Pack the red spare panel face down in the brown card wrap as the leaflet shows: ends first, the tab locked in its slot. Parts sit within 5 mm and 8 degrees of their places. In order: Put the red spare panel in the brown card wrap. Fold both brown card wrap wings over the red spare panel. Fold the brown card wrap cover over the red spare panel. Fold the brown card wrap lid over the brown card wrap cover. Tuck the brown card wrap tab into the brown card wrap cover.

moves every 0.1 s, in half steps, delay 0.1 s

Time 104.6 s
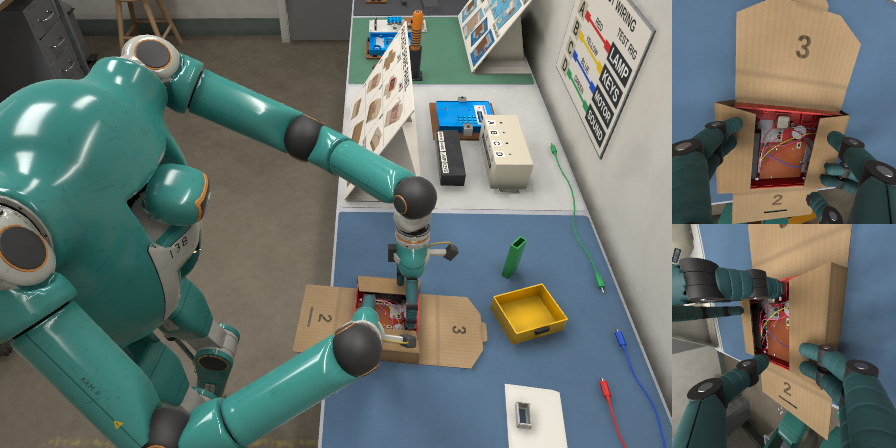C546 R514701382512575565494566425033t500475645i512524646m488525647e439678320 L532702395500598481495481402096t500557645i512447647m488440646e484653461

L498510486522500498500t500501500i500501500
L498506492i500499500
L500504498500500500500i500497500
Li500496500
Rm500503500 Li500495499
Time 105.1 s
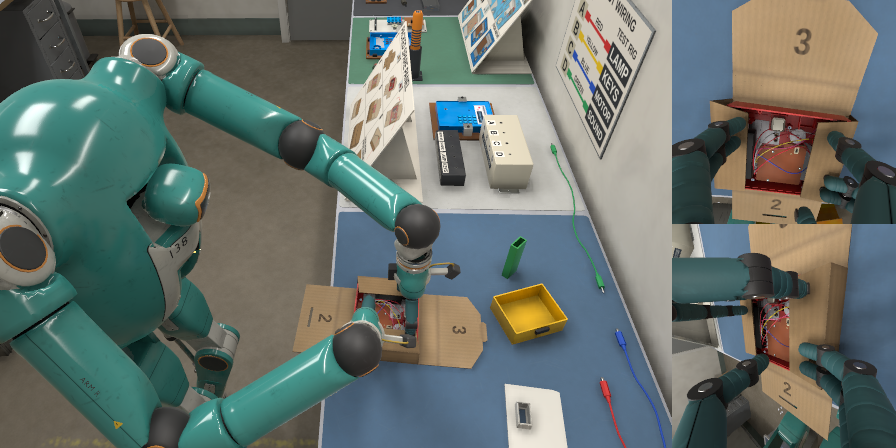C546 R514701382512575565494566425032t500475645i512524647m488525647e439678320 L531705392500600501494501400093t500557646i512450647m488444646e484648449

Li500495499
hold
Li500497500
hold
R498498500t500495500i500504500m500508500
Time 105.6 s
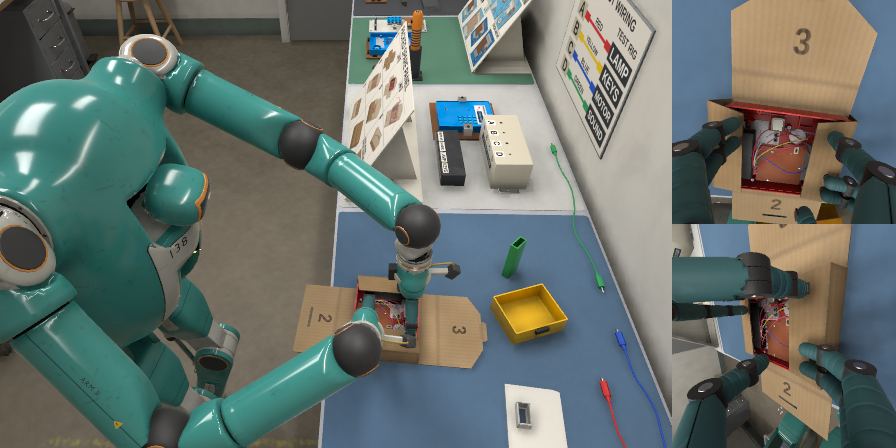C546 R514701382512575565494566425032t500475645i512524647m488524647e439678320 L531705392500600501494501400097t500557645i512444647m488444646e484648449

R492480502502508498500t500487500i500513500m500518500
R482462506502514496500t500480500i500521500m500528499 Li500501500
R460464511504514500500t500475500i500526500m500527499
R438480513504512506500t500479500i500521499m500517499 Lm500500501
R424496509504508508500i500513499m500507500e446522479 Lt500499500
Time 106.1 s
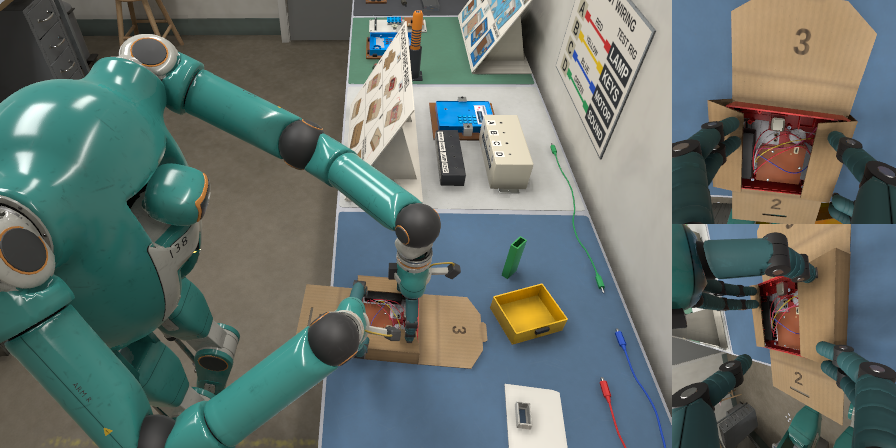C546 R507695384518574565488567427081t500452646i512547647m488553646e435680318 L531705392500600500494500400097t500558645i512444647m488444646e484648449

R418504503504504506500
R414516492504502504500
R418526485504502504500
R436534485 Lm500501500
R456540491502500502500
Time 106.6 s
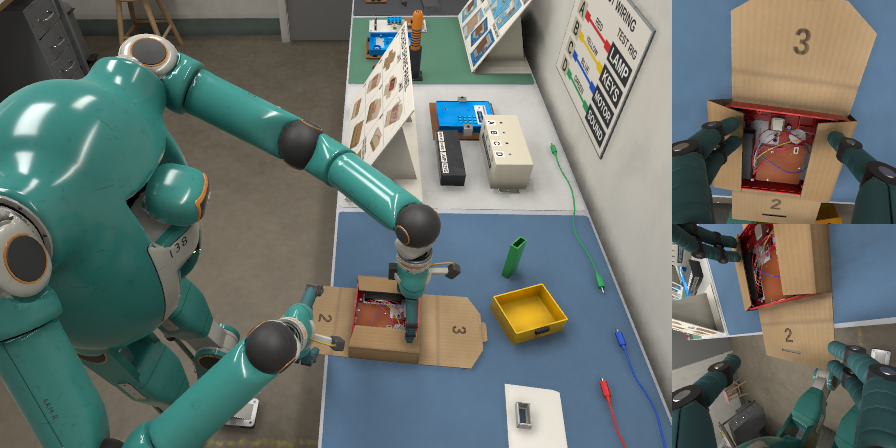C546 R486698382518573566482569430096t500443646i512555646m488556646e417686313 L531705392500600500494500400097t500557645i512444647m488444647e484648449

R470552495
R480556498
R490536500
R498512500
Lm500500499
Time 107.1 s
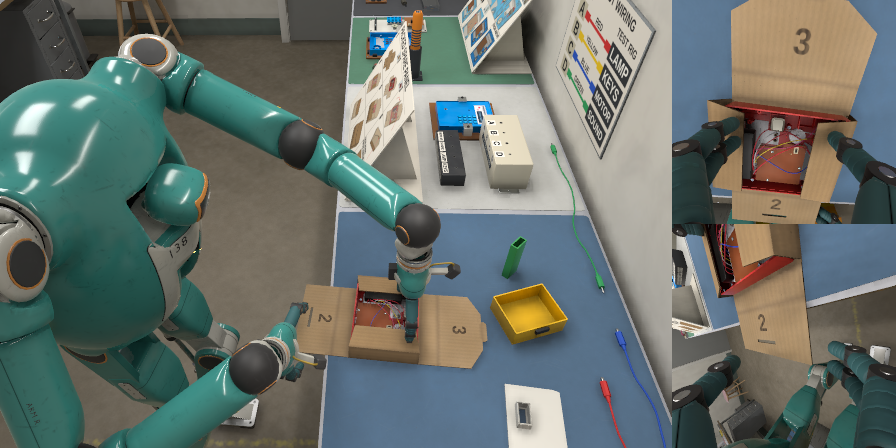C546 R480709382517572567482569430096t500443646i512556646m488556646e405689312 L531705392500600500494500400096t500557645i512444647m488444647e484648449

hold
R500502504 Lt500499501
R502504518
R503504534
R505498540
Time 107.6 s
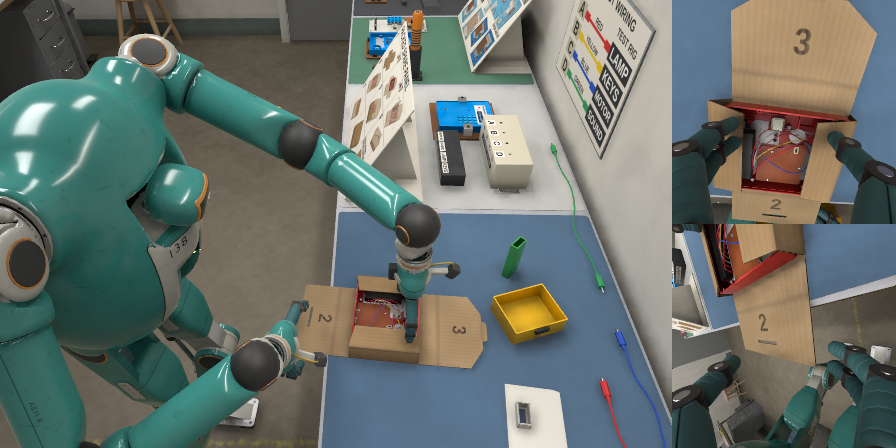C546 R480710384517572567482569430096t500443646i512556646m488556646e405690313 L531705392500600500494500400096t500557646i512444647m488444646e484648449

R505486534 Lt500499500
R504464522498502498500 Lm500500501
R506446508496504494500
R514438504494506490500
R524442506492506488500
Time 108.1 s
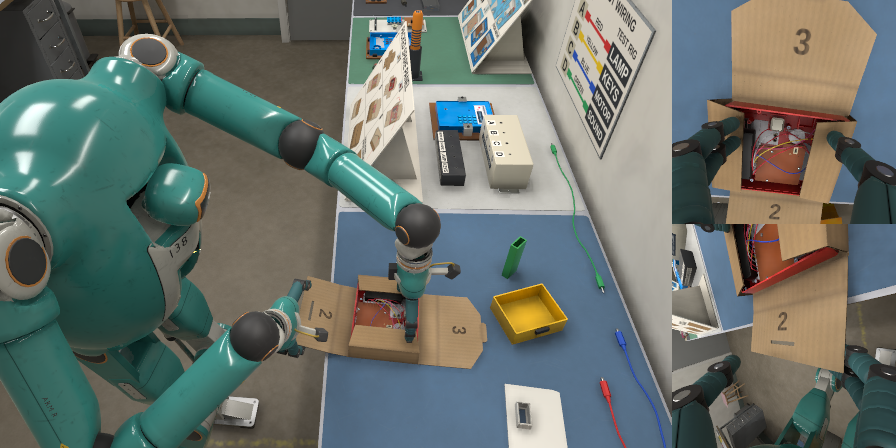C546 R481701390521573565482568429097t500443646i512557646m488556646e411690317 L531705392500600500494500400096t500557646i512444647m488443647e484648449

R538450509494506490500
R548458509496506492500i500498501 Lm500501500
R554466505 Lt500500499
R554474501502502500500i500497501
R536486501
